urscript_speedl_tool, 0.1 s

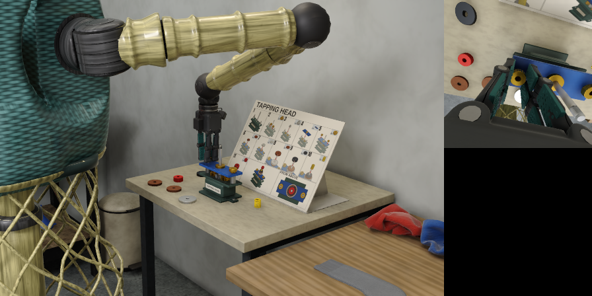R -41 586 1940, 0 100 0, 56 0 -83, 21. Base. Camera 708, 0 28 96, 100 -1 0

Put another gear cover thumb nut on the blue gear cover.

speedl(in_tool([0.000, 0.000, 0.000, -0.02, 0.00, 1.92]), a=5)
rq_move(255)
set_base([0.000, 0.000, 0.00])
